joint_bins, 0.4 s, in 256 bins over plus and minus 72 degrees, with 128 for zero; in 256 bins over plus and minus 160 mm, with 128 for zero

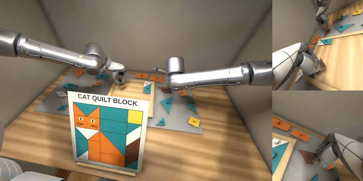R joints 85 46 -95 111 48 -79 113, 679 -108 63, 0 1 -100, 94 -34 0, 11, tips 15 31 134, 17 71 136, 6 47 80, -11 43 71. L joints 94 69 -107 118 75 -26 27, 630 186 91, -1 1 -100, -64 77 1, 0, tips 16 -38 135, 18 -62 136, 7 -48 68, -11 -46 61. Torso joints 637. Base. Camera 136 13 541, 69 11 -71, 16 -99 0

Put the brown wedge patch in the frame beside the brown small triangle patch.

128 128 128 128 128 128 128 27 128 128 128 128 128 128 128 128 128 128 128 128 117 124 140 126 90 98 198 0 128 128 128 128 128 128 128 128 128 128 128 128 129 128 128 128
